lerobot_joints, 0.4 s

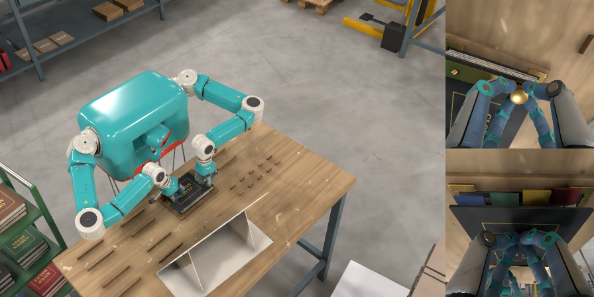R joints 65 46 -64 132 75 -73 -39, 310 -59 55, 2 41 -91, -72 64 27, 7, tips 0 -9 122, 9 0 122, 0 11 123, -11 0 123. L joints 79 35 -70 115 -96 92 160, 351 68 59, -1 0 -100, 43 90 0, 15, tips 0 14 123, 15 0 122, 0 -15 123, -14 0 122. Torso joints 428. Base. Camera 1316 -732 1494, -52 48 -71, 71 70 -4
{"right_j1.pos": 65.1, "right_j2.pos": 46.2, "right_j3.pos": -64.4, "right_j4.pos": 132.2, "right_j5.pos": 74.5, "right_j6.pos": -73.0, "right_j7.pos": -39.4, "right_grip.pos": 5, "right_thumb_x.pos": 0.0, "right_thumb_y.pos": -9.2, "right_thumb_z.pos": 121.6, "right_index_x.pos": 9.1, "right_index_y.pos": 0.0, "right_index_z.pos": 122.1, "right_middle_x.pos": 0.0, "right_middle_y.pos": 11.1, "right_middle_z.pos": 123.0, "right_ring_x.pos": -10.9, "right_ring_y.pos": 0.0, "right_ring_z.pos": 123.1, "left_j1.pos": 79.0, "left_j2.pos": 34.6, "left_j3.pos": -70.3, "left_j4.pos": 115.0, "left_j5.pos": -95.7, "left_j6.pos": 92.4, "left_j7.pos": 159.6, "left_grip.pos": 12, "left_thumb_x.pos": 0.0, "left_thumb_y.pos": 13.5, "left_thumb_z.pos": 122.6, "left_index_x.pos": 14.6, "left_index_y.pos": 0.0, "left_index_z.pos": 122.1, "left_middle_x.pos": 0.0, "left_middle_y.pos": -15.1, "left_middle_z.pos": 122.6, "left_ring_x.pos": -14.1, "left_ring_y.pos": 0.0, "left_ring_z.pos": 122.3, "t1.pos": 428.3, "forward.pos": 0.0, "left.pos": 0.0, "turn_left.pos": 0.0}

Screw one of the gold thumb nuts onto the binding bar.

{"right_j1.pos": 65.0, "right_j2.pos": 46.2, "right_j3.pos": -64.6, "right_j4.pos": 132.1, "right_j5.pos": 74.4, "right_j6.pos": -73.0, "right_j7.pos": -39.5, "right_grip.pos": 10, "right_thumb_x.pos": 0.0, "right_thumb_y.pos": -15.4, "right_thumb_z.pos": 124.7, "right_index_x.pos": 14.5, "right_index_y.pos": 0.0, "right_index_z.pos": 124.1, "right_middle_x.pos": 0.0, "right_middle_y.pos": 11.4, "right_middle_z.pos": 123.7, "right_ring_x.pos": -11.4, "right_ring_y.pos": 0.0, "right_ring_z.pos": 123.4, "left_j1.pos": 78.8, "left_j2.pos": 34.6, "left_j3.pos": -70.4, "left_j4.pos": 114.8, "left_j5.pos": -95.9, "left_j6.pos": 92.3, "left_j7.pos": 159.4, "left_grip.pos": 0, "left_thumb_x.pos": 0.0, "left_thumb_y.pos": 0.7, "left_thumb_z.pos": 116.0, "left_index_x.pos": -2.3, "left_index_y.pos": -3.0, "left_index_z.pos": 113.1, "left_middle_x.pos": -1.0, "left_middle_y.pos": 4.5, "left_middle_z.pos": 111.7, "left_ring_x.pos": 4.6, "left_ring_y.pos": -2.0, "left_ring_z.pos": 110.7, "t1.pos": 428.2, "forward.pos": 0.0, "left.pos": 0.0, "turn_left.pos": 0.0}
